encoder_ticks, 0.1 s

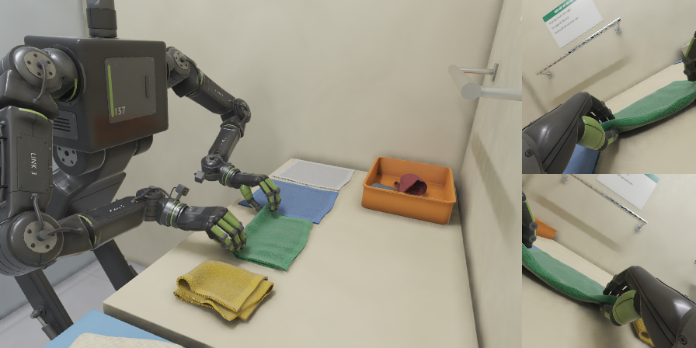R joints 32 32 -93 117 -50 -81 100, 403 -30 845, 66 16 -73, 74 2 67, 14, tips 15 33 124, 21 62 125, 4 63 125, -12 62 122, -28 64 110. L joints 30 58 -91 125 -55 -69 116, 399 169 851, 66 -17 -73, -74 -1 -67, 14, tips 15 -33 124, 21 -62 125, 4 -63 125, -12 -61 121, -28 -62 109. Torso joints 441. Base. Camera 739 -710 1293, -36 87 -34, 91 40 5
2411,2407,992,3382,1483,1125,3183,14,15,33,124,21,62,125,4,63,125,-12,62,122,-28,64,110,2388,2708,1012,3473,1419,1259,3363,14,15,-33,124,21,-62,125,4,-63,125,-12,-61,121,-28,-62,109,441,0,0,2048

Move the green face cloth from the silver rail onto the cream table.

2412,2408,993,3385,1483,1124,3181,26,14,26,125,21,67,125,4,67,125,-12,67,122,-27,69,110,2389,2708,1014,3476,1423,1259,3360,26,15,-26,124,21,-68,125,4,-67,125,-12,-66,121,-28,-68,109,440,0,0,2048
